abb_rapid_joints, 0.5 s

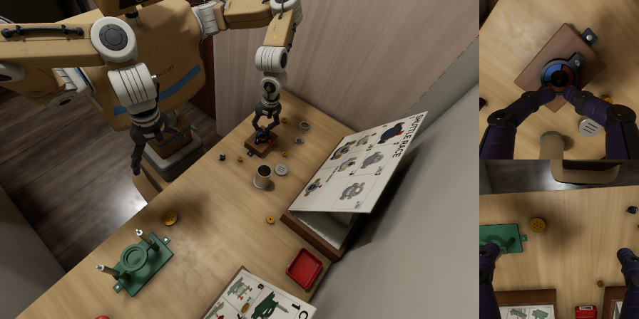R joints 146 15 -116 96 -76 50 75, 368 -176 285, 0 0 -100, 0 100 0, 126, tips 0 -74 146, 0 74 147. L joints 116 26 -115 101 -73 18 34, 406 226 102, 0 1 -100, 63 78 1, 7, tips 0 12 145, 0 -11 145. Torso joints 440. Base. Camera 744 -291 832, -35 40 -85, 69 72 6
T_ROB_R: MoveAbsJ [145.9,15.4,-116.4,96.5,-75.8,49.8,75.0], vmax, fine, tool0;
T_ROB_R: g_MoveTo 126.1;
T_ROB_R: Set_thumb [0.0,-74.4,146.1];
T_ROB_R: Set_index [0.0,73.6,146.7];
T_ROB_L: MoveAbsJ [116.4,26.1,-114.8,101.3,-72.7,18.1,34.3], vmax, fine, tool0;
T_ROB_L: g_MoveTo 6.9;
T_ROB_L: Set_thumb [0.0,12.3,144.6];
T_ROB_L: Set_index [0.0,-11.2,144.5];
Set_torso [439.9];
Set_base [0.0,0.0,0.0];

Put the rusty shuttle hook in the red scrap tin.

T_ROB_R: MoveAbsJ [145.9,15.4,-116.4,96.5,-75.8,49.8,75.1], vmax, fine, tool0;
T_ROB_L: MoveAbsJ [116.3,26.6,-114.6,101.6,-72.3,18.0,33.9], vmax, fine, tool0;
T_ROB_L: g_MoveTo 13.2;
T_ROB_L: Set_thumb [0.0,15.3,145.6];
T_ROB_L: Set_index [0.0,-15.2,146.5];
Set_base [-0.1,-0.1,0.0];
